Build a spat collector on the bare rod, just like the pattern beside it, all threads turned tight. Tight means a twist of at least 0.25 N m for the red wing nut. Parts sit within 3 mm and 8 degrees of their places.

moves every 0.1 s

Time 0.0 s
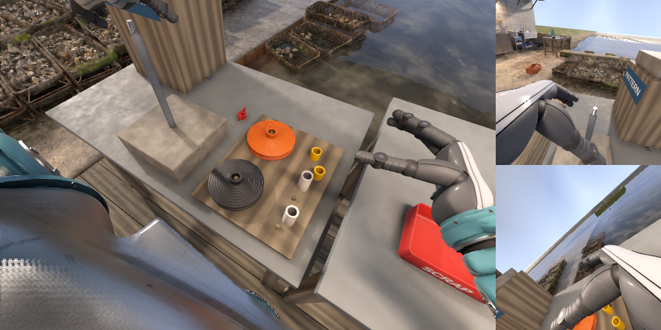C557 R550562301431510572572503569096t515488623i521606624m504606625e600592197 L454538347504570571600500494096t515512623i521394624m504394625e410491306 E537555

hold
R499496500e490507500 L500497499e501493495
R499488499e473513500 L499489499e502479488
R499480498e462511500 L498480498e503468483
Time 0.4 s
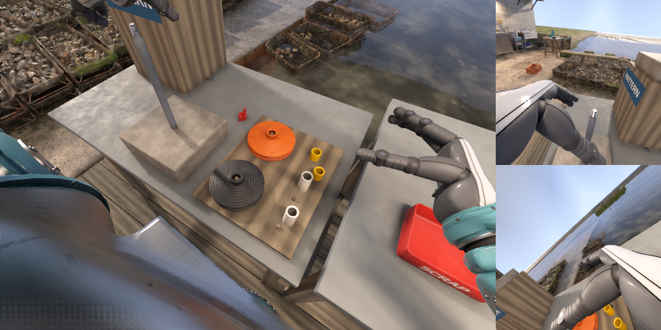C557 R551561302431510571572503569096t515488623i521606624m504606625e596598198 L455538347504570571600500494096t515512623i521394624m504394625e411490305 E537555

R500476499e460504502 L499476498e504464482
R500477500e463499503 L500476500e505465485
R501482501e465496501 L501481502e506468489
R501489501e467498500 L501489502e507474493
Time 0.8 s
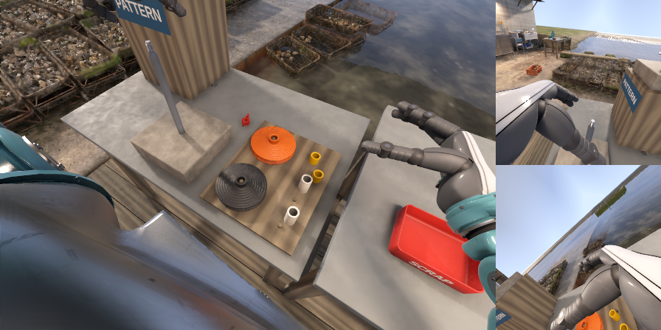C557 R554561306431510571572503569096t515488623i521606624m504606625e583607203 L457538351504570571600500494096t515512623i521394624m504394625e416485302 E537555

R501497501e475503501 Le506486496
Re488504502 L501500501
R500501501
hold
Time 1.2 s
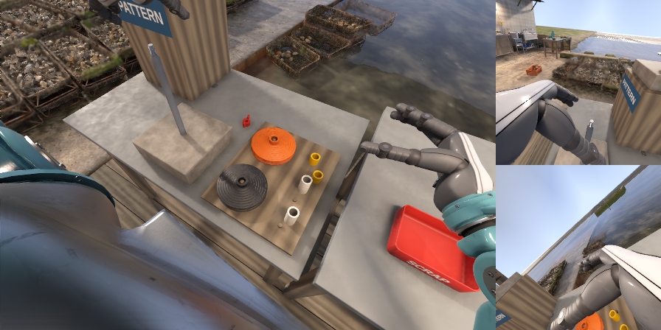C557 R554562306431510572572503569096t515488623i521606624m504606625e576609203 L458539352504570571600500494096t515512623i521394624m504394625e417482301 E537555

hold
B499502501
B496508506
B490517514
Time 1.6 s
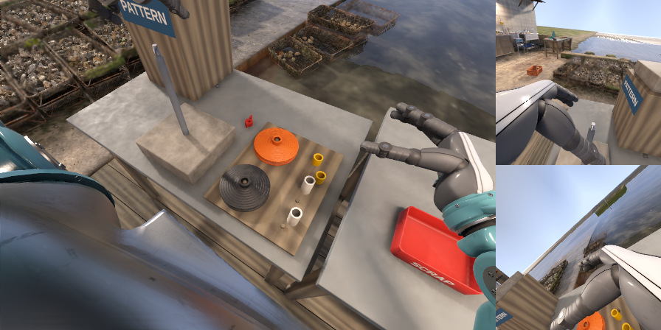C557 R554562306431510572572503569096t515488623i521606624m504606625e577609203 L458539352504570571600500494096t515512623i521394624m504394625e418482302 E537555

B483528523
B478537530
B473544535
B470549539
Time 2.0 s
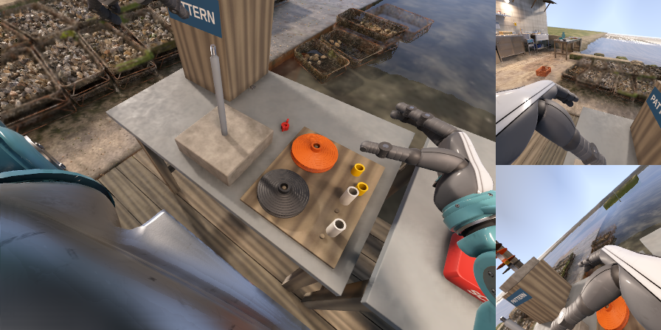C557 R554562306431510571572503569096t515488623i521606624m504606625e579609201 L458539352504570571600500494096t515512623i521394624m504394625e422482302 E537555

B468552542
B467553543
B468552543
B470549541
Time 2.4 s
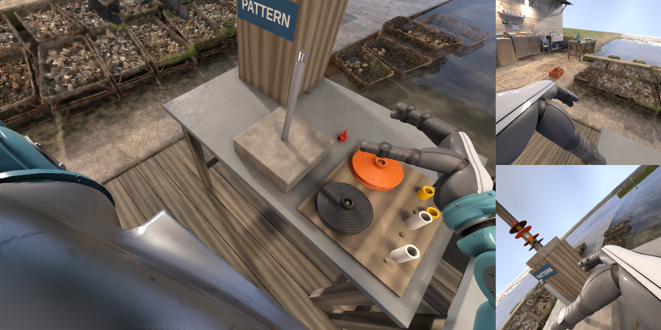C557 R554562306431510572572503569096t515488623i521606624m504606625e580609201 L458539352505570571600500494096t515512623i521394624m504394625e422482302 E537555

B473544537
B477538531
B482530524
B487521517
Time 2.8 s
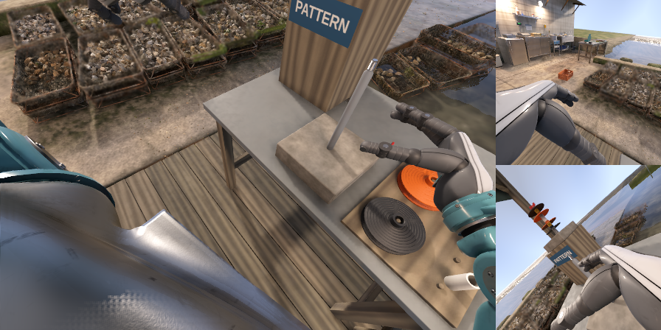C557 R554562306431511572572503569096t515488623i521606624m504606625e578609202 L458539352505570571600500494096t515512623i521394624m504394625e420482302 E537555

B493511509
hold
hold
hold
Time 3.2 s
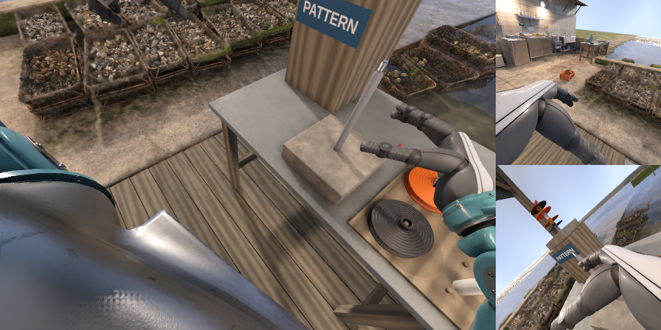C557 R554562306431510572572503569096t515488623i521606624m504606625e576609203 L458539352504570571600500494096t515512623i521394624m504394625e417482301 E537555

hold
hold
hold
hold
E492495
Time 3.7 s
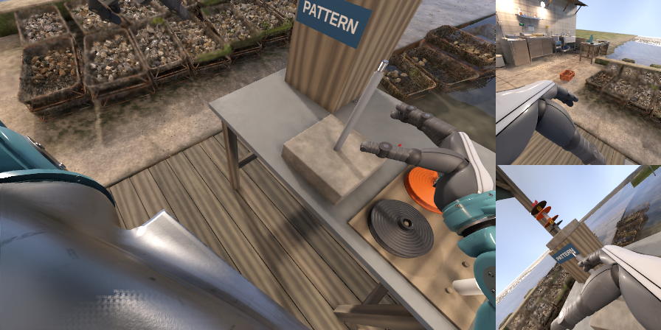C557 R554562306431510572572503569096t515488623i521606624m504606625e576609203 L458539352504570571600500494096t515512623i521394624m504394625e417482301 E537555

E470481
E438461
E405441
E380426
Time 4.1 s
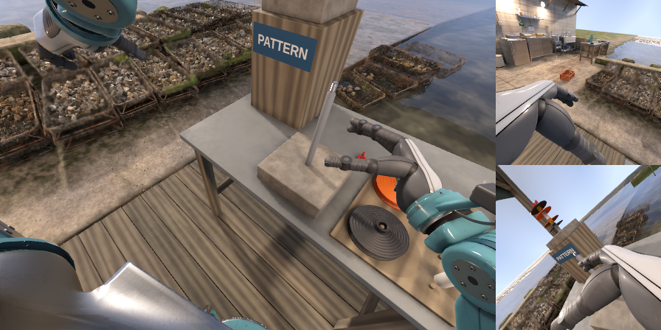C549 R536565315417510554555503583096t515488623i521606624m504606625e581612220 L432542338489570570599500516096t515512623i521394624m504394625e404485280 E524547

E369420
E374422
E393434
E425453
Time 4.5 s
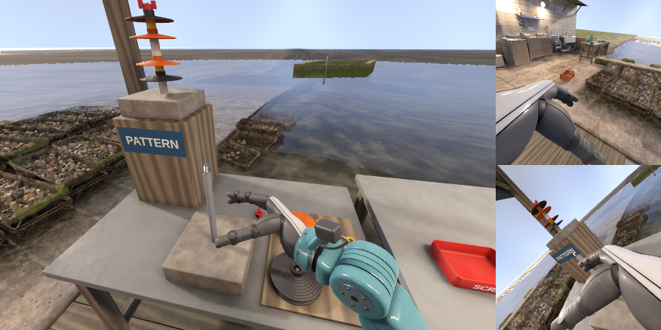C529 R486572320401510503503503600096t515488623i521606624m504606625e574619262 L385549285453570554576500565096t515512623i521394624m504394625e391492221 E492528

hold
hold
hold
hold
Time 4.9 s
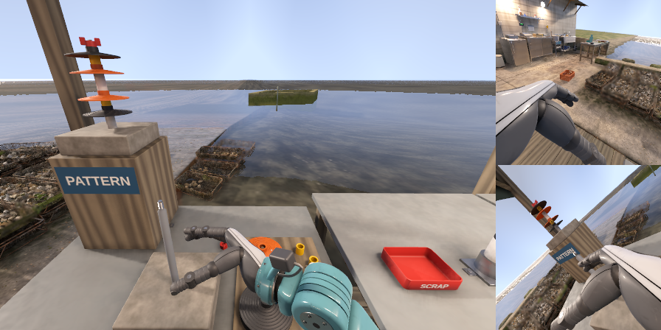C524 R473574317401510489489503599096t515488623i521606624m504606625e568621273 L378551269446570547566500575096t515512623i521394624m504394625e393494206 E484523

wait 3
Rm500499500
Ri498500500m500488501
Ri496500500m500457488
Ri495500500m501442464
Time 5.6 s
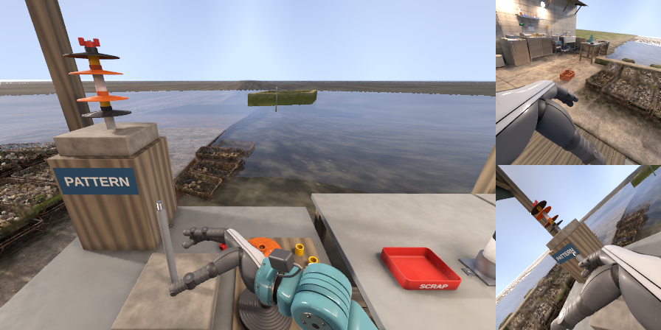C524 R473574317401510489489503599087t515488623i518605624m504575620e568621273 L378551268446570547566500575096t515512623i521394624m504394625e393494206 E484523

Rm502457455
Ri498500500m502481466
hold
Rm500498493
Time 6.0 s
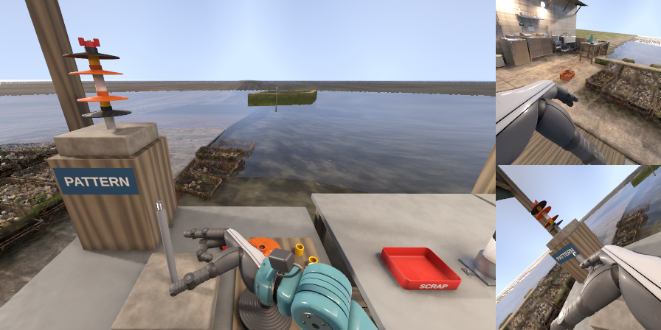C524 R473574317401510489489503599071t515488623i516605624m506544579e568621273 L378551268446570547566500575096t515512623i521394624m504394625e393494206 E484523

Rm500499495
R502501501500501500500t500505501i500495501
R506504503500502499500t500510501i500490501
R514508506499505497500t500512501i500488501
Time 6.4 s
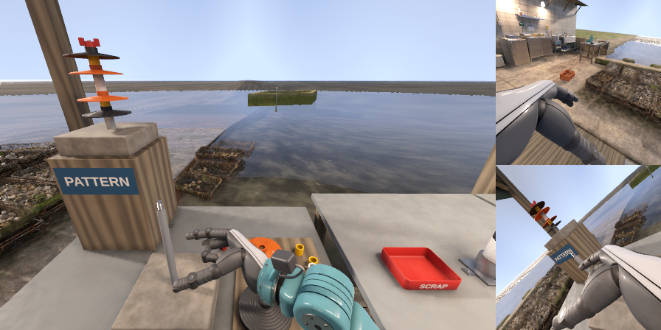C524 R475575318401511491491503600060t515495624i516597625m506543574e569621272 L378551268446570547566500575096t515512623i521394624m504394625e394494206 E484523

R524514511498508494500t500513500i500487500
R532520515497511493500t500512500i500487500
R537523517497513492500t500512500i500489500
R539524518497514491500t500509500i500491500m500500499
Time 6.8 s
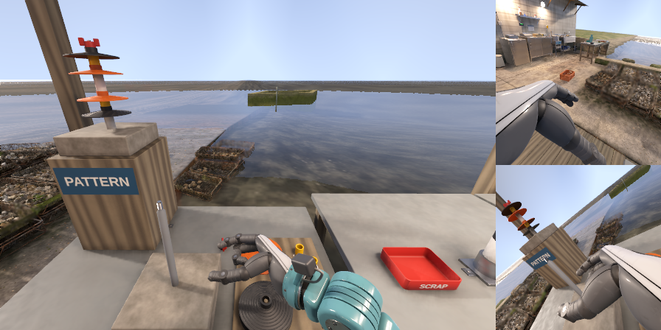C524 R489584325403522507509507599037t515510624i516582625m506543574e577622266 L378551268446570547566500575096t515512623i521394624m504394625e393494206 E484523

R539525519497514490500t500501500i500499500m500501500
R539525519497514491500t500501500i500497500e521497486
R539524519497514491500t501514498i501486498m500500498
R539524519497514491500t500501500i499500500m500499500
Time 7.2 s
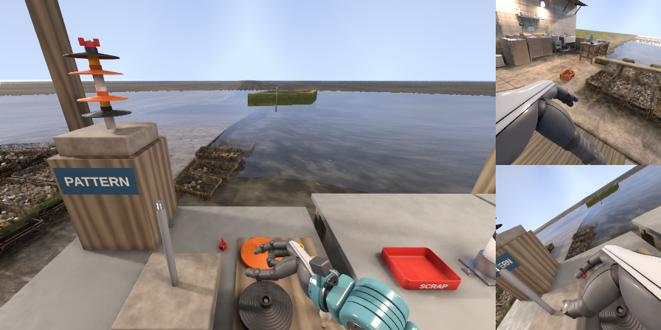C524 R506595334410536525530509595025t516518624i516572624m506544573e585620260 L378551268446570547566500575096t515512623i521394624m504394625e393494206 E484523

R539525519497514491500t500499500
R539525519497514491500i499508501m500500501
R539524519497515490500
R538524519497515490500e506498493
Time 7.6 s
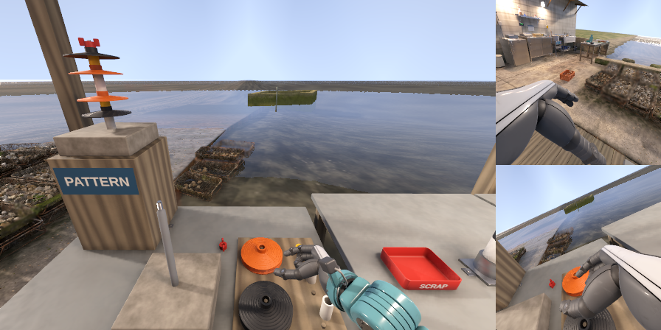C524 R524606343423549541550508586033t515514624i515580625m506543574e589620255 L378551268446570547566500575096t515512623i521394624m504394625e393494206 E484523

R538525519497514491500e506498495
R538525519497514491500e503500496
R538525519497514491500e500501498
R537526519498513491500e500500498
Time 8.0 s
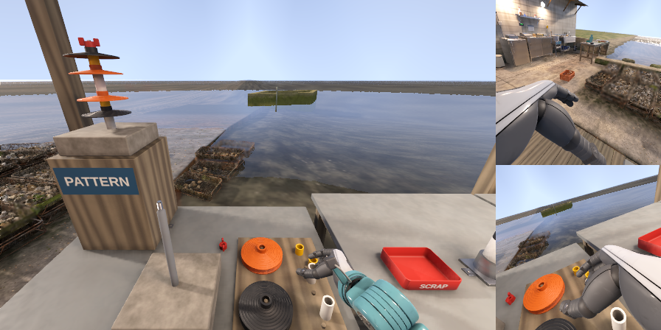C524 R541618351439560552567504574033t515514624i515580625m506543574e591619253 L378551268446570547566500575096t515512623i521394624m504394625e394494206 E484523

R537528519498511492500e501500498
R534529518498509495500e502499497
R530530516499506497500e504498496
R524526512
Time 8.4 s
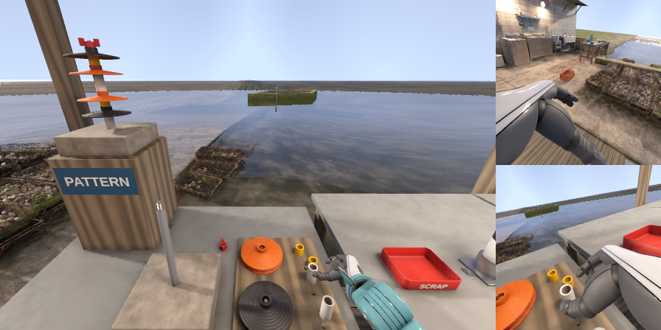C524 R555631359450565557575500566033t515514624i515580625m506543574e593619252 L378551269446570547566500575096t515512623i521394624m504394625e393494206 E484523

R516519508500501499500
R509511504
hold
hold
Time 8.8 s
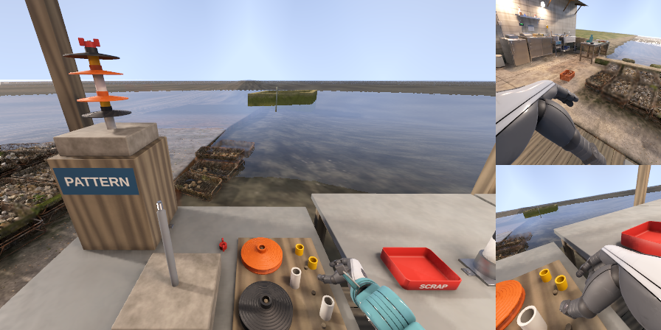C524 R559635360450565557576500566033t515514624i515580625m506543574e594618251 L378551269446570547566500575096t515512623i521394624m504394625e393494206 E484523

hold
hold
hold
R495501500500499500500
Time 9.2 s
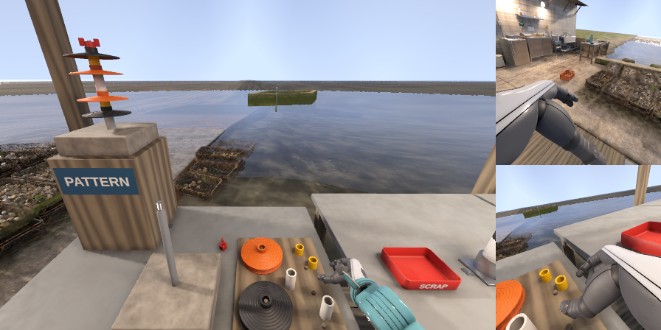C524 R558635360450565557576500566033t515514624i515580625m506543574e594618251 L378551269446570547566500575096t515512623i521394624m504394625e393494206 E484523

R489502500
R481504500500497500500
R473506500500496500500
R468508501500495500500
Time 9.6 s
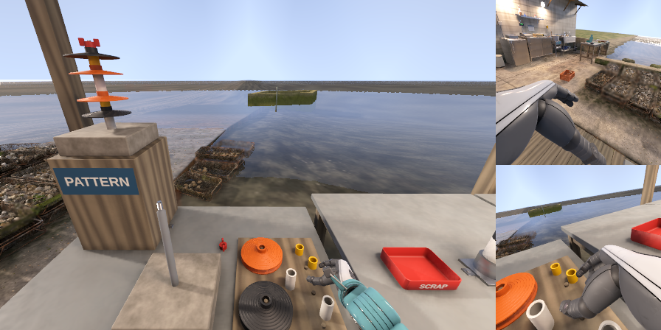C524 R549637361448565555572500569033t515514624i515580625m506543574e589620252 L378551269446570547566500575096t515512623i521394624m504394625e393494206 E484523

R467510502499495500500e485506508
R474512505e486505509
R481513508500499500500e486504508
R488511508
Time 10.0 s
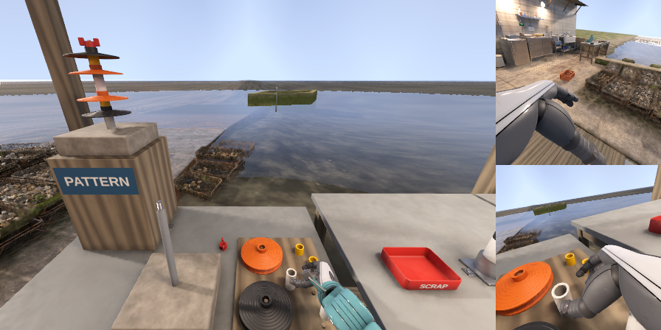C524 R539642363446565553570500572033t515514624i515580625m506543574e583622256 L378551268446570547566500575096t515512623i521394624m504394625e394494206 E484523

R493508506
R497505503
hold
hold
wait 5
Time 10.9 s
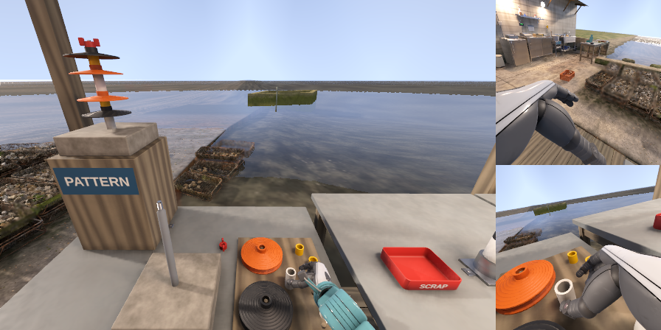C524 R538643364446565553570500572033t515514624i515580625m506543574e581623257 L378551268446570547566500575096t515512623i521394624m504394625e393494206 E484523

R501499500500497500500
R502498500500494500500
R503496500500490500500
R503495500500486500500
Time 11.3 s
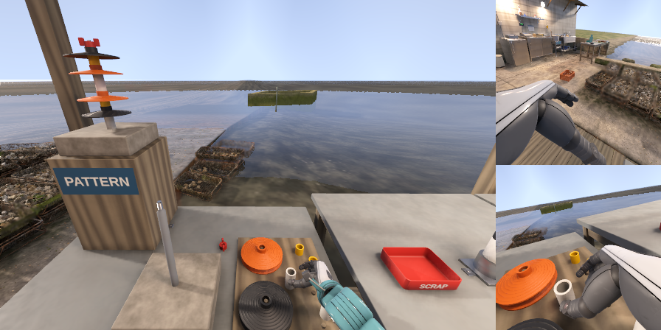C524 R538642364441565548563500577033t515514624i515580625m506543574e586621258 L378551268446570547566500575096t515512623i521394624m504394625e394494206 E484523

R503494500500483500500
R503494501500482500500
R503494501500482500500
R502494501500482500500
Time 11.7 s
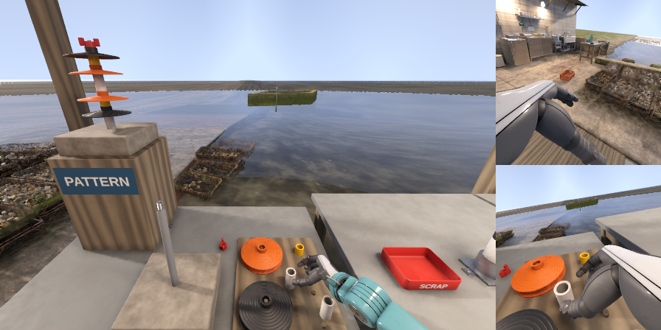C524 R539640364431565532542500591033t515514624i515580625m506543574e601611264 L378551268446570547566500575096t515512623i521394624m504394625e393494206 E484523

R497499501499484500500
R492506503499488500500
R490510504500493501500
R490510503
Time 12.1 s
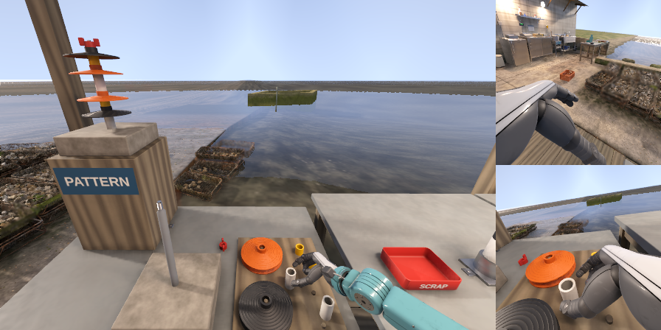C524 R536642364427565519525500597033t515514624i515580625m506543574e606603271 L378551268446570547566500575096t515512623i521394624m504394625e394494206 E484523

R493506501
hold
hold
hold
Rt500506500i500494500
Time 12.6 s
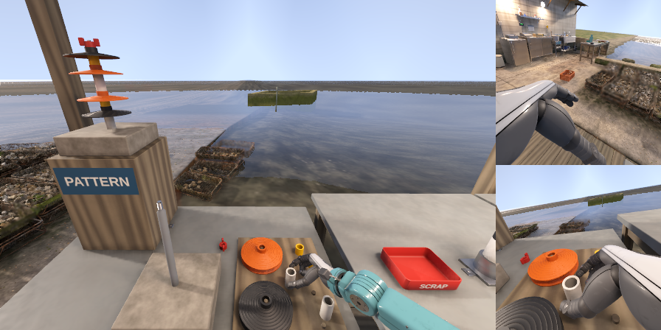C524 R534643364426565518524500597033t515514624i515580625m506543574e604604272 L378551268446570547566500575096t515512623i521394624m504394625e393494206 E484523

Rt500512500i500489500
Rt500512500i500488500
Rt499511500i500488500
Rt500508500i500494500
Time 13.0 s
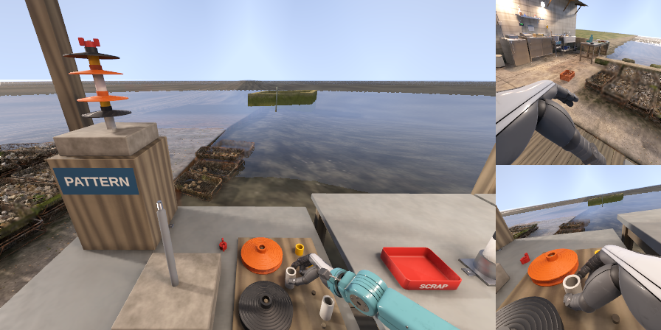C524 R534643364426565518524500597014t515526625i515567626m506543574e604604272 L378551268446570547566500575096t515512623i521394624m504394625e393494206 E484523

Rt500498500i500498500
Rt500500499i500496499m500500499
Rm500500498
R500497500t500505499i500495499m500500497
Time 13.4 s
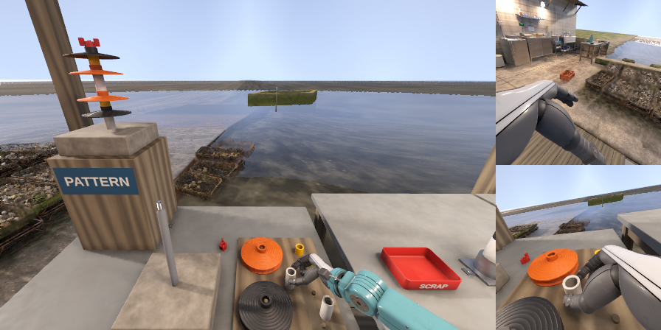C524 R534643364426565518524500597015t515525624i515566626m506543573e604604272 L378551268446570547566500575096t515512623i521394624m504394625e393494206 E484523

R500491500
R500480500t501504500
R500466500i501496499m500500499
R498456500e512482509
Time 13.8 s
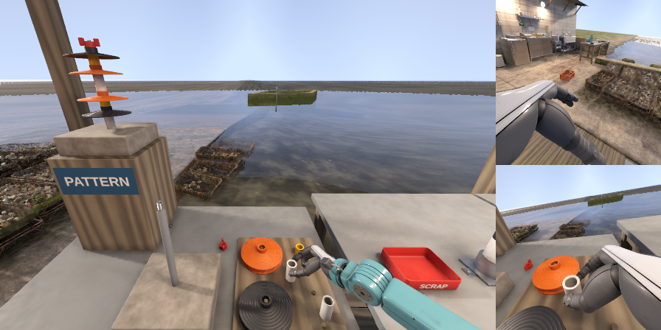C524 R534632364426565518524500597014t515525625i515565626m506544571e606602272 L378551268446570547566500575096t515512623i521394624m504394625e393494206 E484523

R495450500500499500500e510480513
R490449500500498500500
R482450499500496500500
R475453498500495500500
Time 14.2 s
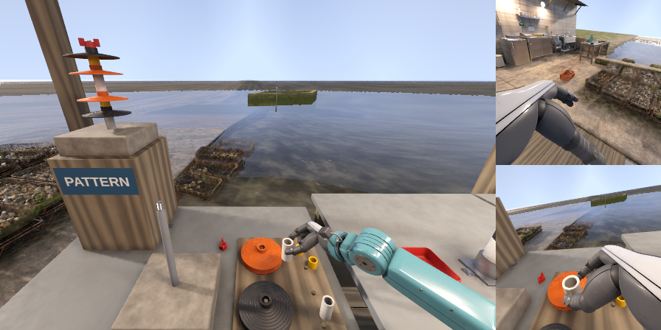C524 R528611364426565516521500598014t516525625i515565626m506544571e608595279 L378551269446570547566500575096t515512623i521394624m504394625e393494206 E484523

R470457497500495500500
R466459497500494500500
R464460497500494500500
R464460497500494500500
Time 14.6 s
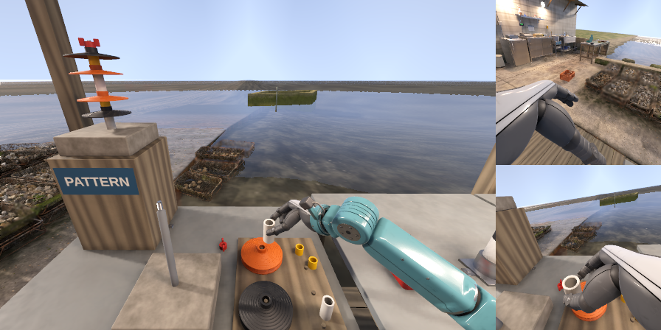C524 R514593362425565509513500599014t516525625i515565626m506544571e600593290 L378551269446570547566500575096t515512623i521394624m504394625e393494206 E484523

R464461497500494500500
R464461498500493500500
R464460498500493500500
R465461497500494500500
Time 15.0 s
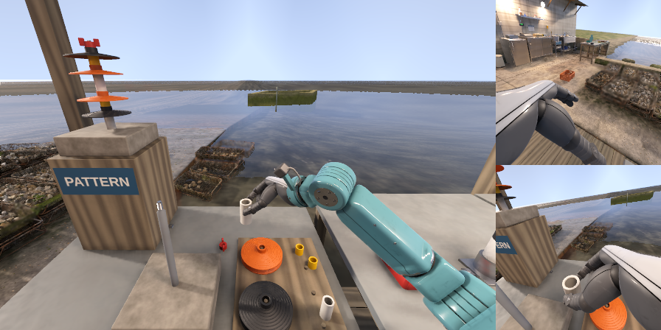C524 R498576361425566502503500600014t516525625i515565626m506544571e587588302 L378551269446570547566500576096t515512623i521394624m504394625e394494206 E484523

R465461497500494500500
R464461497500494501500
R463461497500494501500
R460465497500495500500e464472517
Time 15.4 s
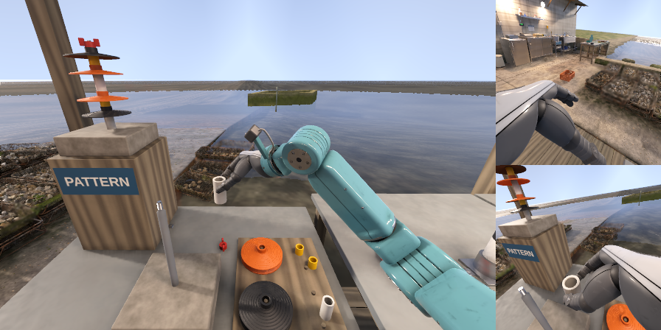C524 R482560360425565495494500600014t516525625i515565626m506544571e572579312 L378551269446570547566500576096t515512623i521394624m504394625e394494206 E484523

R456472496500496500500
R452482495501497500500
R449492495
R450499496
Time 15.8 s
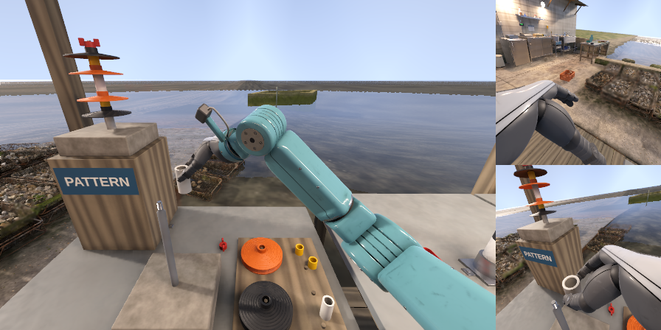C524 R461553358425566492490500599014t516525625i515565626m506544571e555570316 L378551269446570547566500576096t515512623i521394624m504394625e394494206 E484523

R453503496500500501500
R464506496
R480509498
R492508499
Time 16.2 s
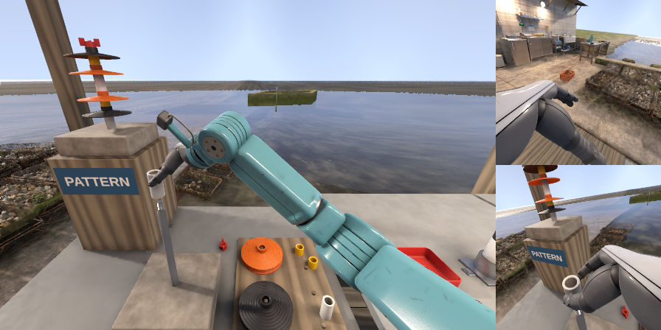C524 R448556357425566492490500599014t516525625i515565626m506544571e543569315 L378551269446570547566500575096t515512623i521394624m504394625e394494206 E484523

R498505500500500500500
hold
hold
hold
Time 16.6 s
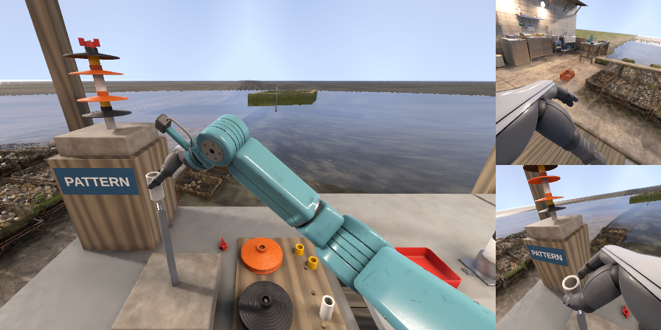C524 R448557356425566492490500599014t516525625i515565626m506544571e542569314 L378551269446570547566500575096t515512623i521394624m504394625e393494206 E484523

R502505500
R502511500
R501517500
R500520500e507510499
